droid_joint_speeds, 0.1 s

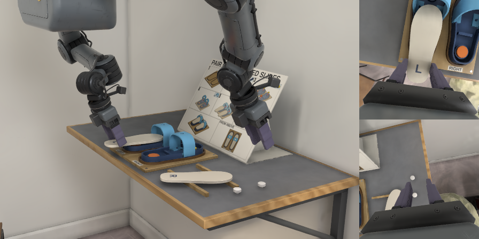R joints 78 86 -120 127 -27 -37 -71, 373 -374 953, 47 0 -88, 0 -100 0, 38. L joints 26 34 -93 124 -69 -90 -18, 186 107 856, 40 1 -92, 1 -100 -1, 57. Torso joints 541. Base. Camera -494 -1353 1361, 51 82 -26, 85 -53 1

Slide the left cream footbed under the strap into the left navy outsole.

[0.00, 0.00, 0.00, 0.00, 0.00, 0.00, 0.00, 0.60, 0.17, 0.01, 0.16, -0.10, -0.04, 0.28, -0.10, 0.51, 0.000, 0.000, 0.000, 0.00]
